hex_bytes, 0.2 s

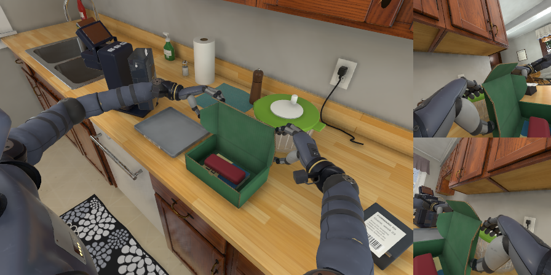R 202 507 541, -48 61 63, 13 -66 74, 67, tips 14 6 124, 21 88 125, 4 87 125, -12 88 122, -28 90 109. L 15 507 723, 64 61 -47, -74 66 -15, 67, tips 15 -6 124, 21 -88 126, 4 -87 125, -13 -87 122, -27 -89 109. Base. Camera 685, -1 66 75, 100 1 0

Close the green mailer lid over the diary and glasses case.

85284C86C8008008004EB8008008008008008008008008008008008008008008008477B186D8097F4808506800800800800800800800800800800800800800800800800800800
